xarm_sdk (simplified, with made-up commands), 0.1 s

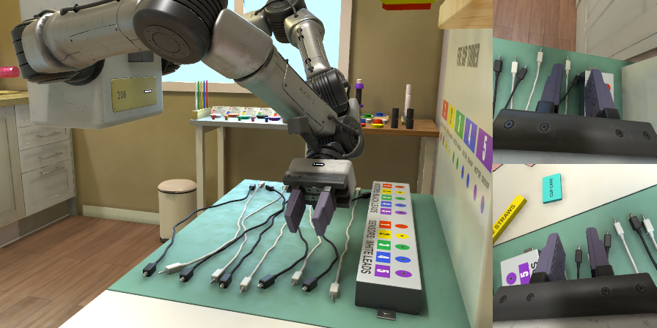R 543 -353 100, -14 -84 -53, -98 21 -6, 30. L 565 95 157, 21 77 -60, 97 -11 20, 30. Base. Camera 628 -980 323, -26 94 -22, 96 27 1
right.set_servo_cartesian([542.6, -353.2, 99.9, -173.0, -57.9, -108.0])
right.set_gripper_position(270)
left.set_servo_cartesian([565.3, 94.9, 156.7, 161.7, -51.1, 97.9])
left.set_gripper_position(269)
base.move(0.0, 0.0, 0.0)

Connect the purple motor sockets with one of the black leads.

right.set_servo_cartesian([551.5, -341.8, 78.3, -179.0, -61.8, -97.3])
left.set_servo_cartesian([579.2, 101.0, 131.1, 165.2, -55.7, 87.0])
base.move(0.0, 0.1, 0.0)
